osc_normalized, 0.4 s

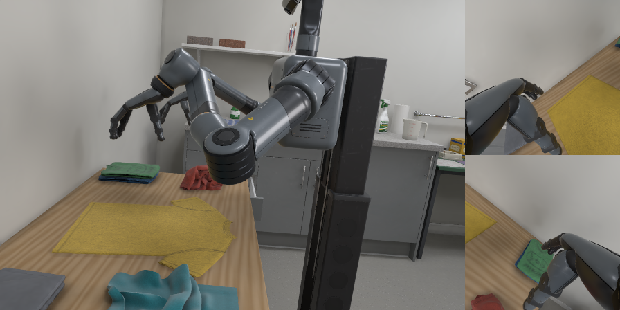R 472 -411 1058, 0 0 -100, 100 0 0, 96, tips 17 -13 122, 29 106 123, 6 107 125, -18 107 121. L 502 111 1090, 0 0 -100, -100 0 0, 96, tips 17 13 122, 29 -106 123, 6 -107 125, -18 -107 121. Base. Camera 277 1073 1277, -4 -97 -22, -100 2 9

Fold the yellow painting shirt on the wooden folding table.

[-0.002, -0.002, -0.242, 0.000, 0.000, 0.000, -1.00, 0.000, 0.000, 0.000, 0.000, 0.000, 0.000, 0.000, 0.000, 0.000, 0.000, 0.000, 0.000, -0.002, 0.000, -0.249, 0.000, 0.000, 0.000, -1.00, 0.000, 0.000, 0.000, 0.000, 0.000, 0.000, 0.000, 0.000, 0.000, 0.000, 0.000, 0.000, 0.000, 0.000, 0.000]
